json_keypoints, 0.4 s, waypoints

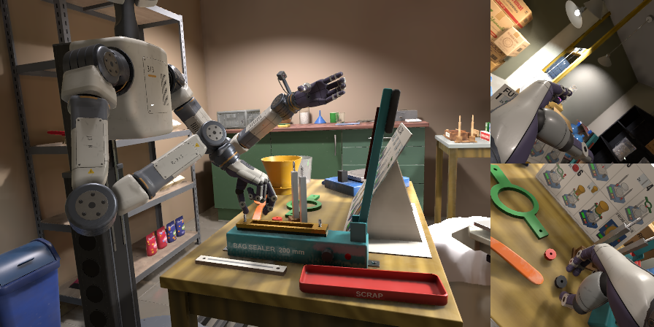R 427 -125 57, 0 0 -100, 100 8 0, 36, tips 15 21 124, 24 72 125, 6 72 125, -10 41 62, -22 39 57. L 607 51 380, 11 -99 12, -97 -14 -22, 96, tips 15 12 123, 21 -106 124, 4 -106 125, -13 -107 122, -28 -104 102. Base. Camera 572 -985 317, -19 97 -16, 98 18 -6
{"right": {"points": [427.0, -125.0, 177.0, 399.2, -126.9, 56.9, 455.1, -122.7, 57.0], "thumb": [15.1, 21.2, 124.2], "index": [23.6, 72.1, 125.5], "middle": [6.3, 72.5, 125.3], "ring": [-9.6, 40.7, 62.0], "little": [-21.6, 39.1, 56.8]}, "left": {"points": [593.7, 169.6, 364.8, 551.4, 43.2, 366.7, 663.4, 59.3, 392.5], "thumb": [15.0, 12.0, 123.1], "index": [21.1, -105.6, 124.2], "middle": [4.0, -106.2, 125.3], "ring": [-12.6, -106.9, 121.5], "little": [-28.1, -104.4, 102.2]}, "base": [0.0, 0.0, 0.000]}

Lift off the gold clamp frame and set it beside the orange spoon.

{"right": {"points": [394.9, -126.0, 207.8, 368.3, -133.4, 87.7, 422.1, -118.4, 87.9], "thumb": [15.3, 20.4, 124.3], "index": [23.6, 72.4, 125.4], "middle": [6.2, 73.0, 125.3], "ring": [-9.5, 40.6, 64.7], "little": [-21.4, 39.2, 59.0]}, "left": {"points": [593.3, 169.1, 365.1, 551.0, 42.7, 366.9, 663.0, 58.8, 392.7]}, "base": [0.0, -0.1, 0.000]}
